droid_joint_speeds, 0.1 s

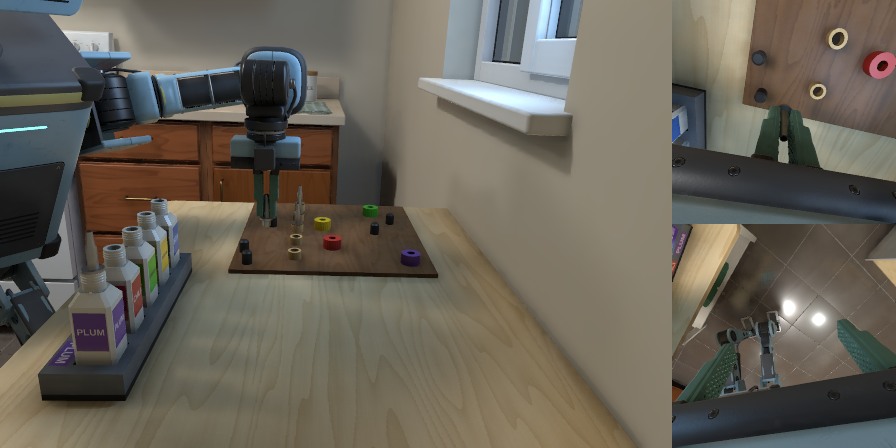R joints 153 62 -78 124 -56 112 -110, 358 -279 1042, 0 0 -100, 0 -100 0, 110. L joints 141 62 -98 117 100 -93 4, 459 304 886, 0 1 -100, 76 65 0, 10. Torso joints 294. Base. Camera 1062 -317 1153, -56 76 -32, 80 60 4

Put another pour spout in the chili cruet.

[0.00, 0.00, 0.00, 0.00, 0.00, 0.00, 0.00, 0.00, 0.05, -0.70, 0.14, -0.18, 0.21, 0.02, 0.52, 1.00, 0.000, 0.000, 0.000, 0.00]
